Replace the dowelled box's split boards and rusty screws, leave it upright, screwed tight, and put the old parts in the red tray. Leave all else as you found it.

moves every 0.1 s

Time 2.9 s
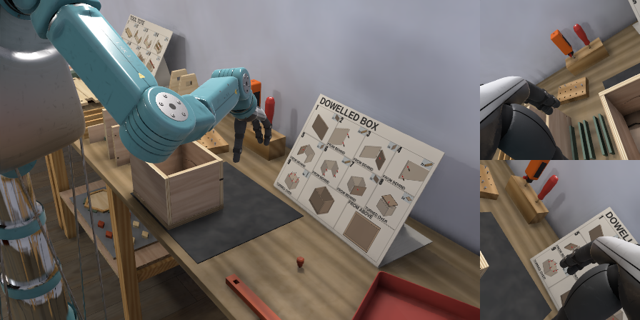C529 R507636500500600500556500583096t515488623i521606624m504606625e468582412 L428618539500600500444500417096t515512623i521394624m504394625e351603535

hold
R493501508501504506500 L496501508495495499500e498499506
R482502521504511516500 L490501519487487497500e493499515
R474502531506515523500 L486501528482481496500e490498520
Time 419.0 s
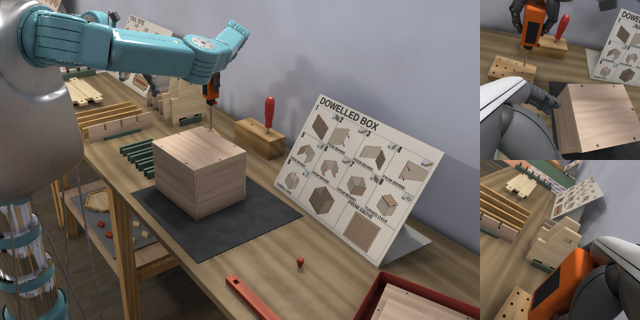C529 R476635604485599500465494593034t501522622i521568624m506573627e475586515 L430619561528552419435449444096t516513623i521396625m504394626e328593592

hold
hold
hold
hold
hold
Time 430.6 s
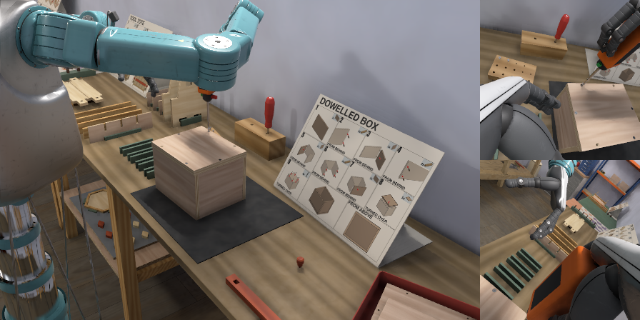C529 R477613557488599496432494573034t503521622i522568624m506572627e488576475 L430618561528552419435449444096t516513623i521396625m504394626e328593592

hold
R501520498
hold
hold
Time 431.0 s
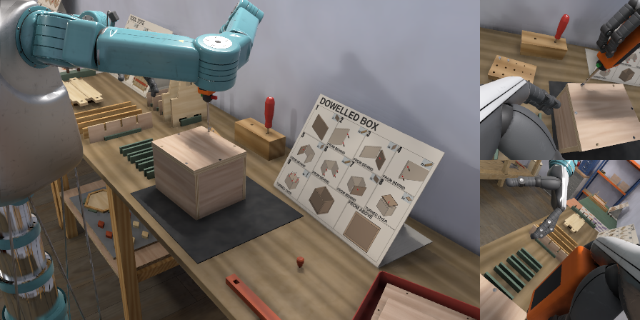C529 R477614557488599497431494572034t503521622i522568624m506572627e488576475 L430618561528552420435449444096t516513623i521396625m504394626e328593592

R500520499
hold
R500520498
hold
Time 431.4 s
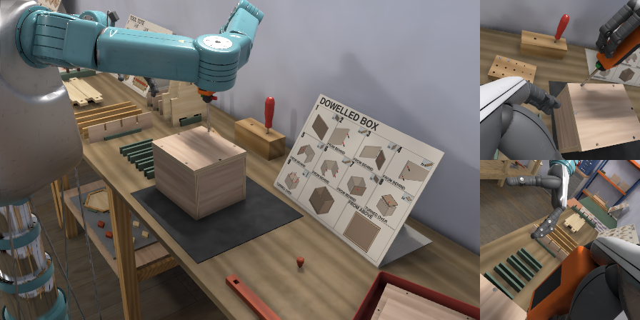C529 R477614557488599496431494572034t503521622i522568624m506572627e488576475 L430618561528552420435449444096t516513623i521396625m504394626e328593592

R501520498
hold
R501520499
R500520499
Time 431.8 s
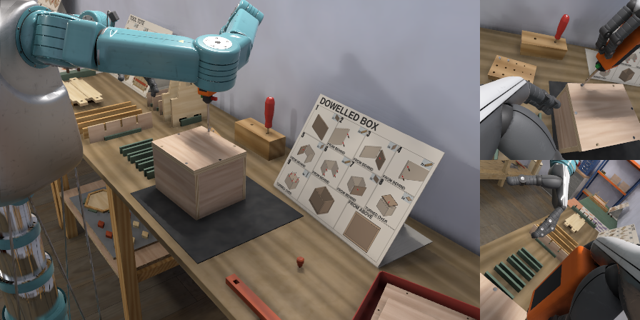C529 R477614557488599497431494572034t503521622i522568624m506572627e488576475 L430618561528552420435449444096t516513623i521396625m504394626e328593592

R500520498
R500520498
R501521498
hold
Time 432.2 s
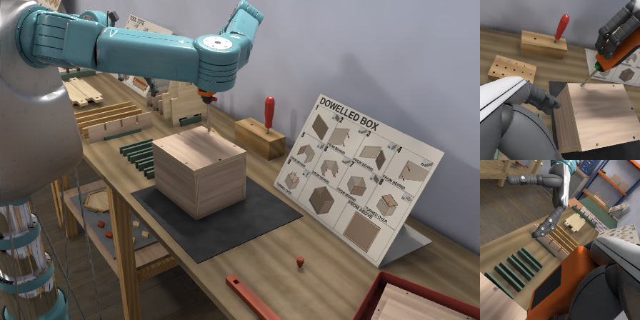C529 R477615557488599497431494572034t502521622i523568624m506572627e488576475 L430618561528552420435449444096t516513623i521396625m504394626e328593592

hold
R500520499
R500520499
R500521499
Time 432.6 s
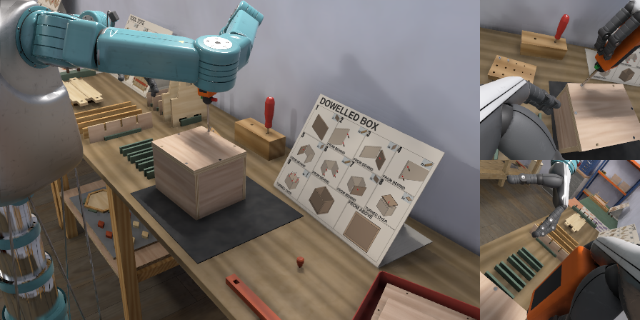C529 R477615557488599496431494572034t502521622i523568624m506572627e488577475 L430618561528552420435449444096t516513623i521396625m504394626e328593592

hold
hold
R501520498
R501520498
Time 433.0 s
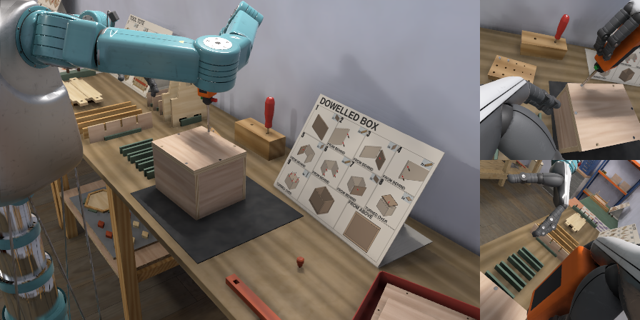C529 R477616557488599496431494572034t502521622i523568624m506572627e488577475 L430618561528552420435449444096t516513623i521396625m504394626e328593592

hold
hold
hold
R501520499
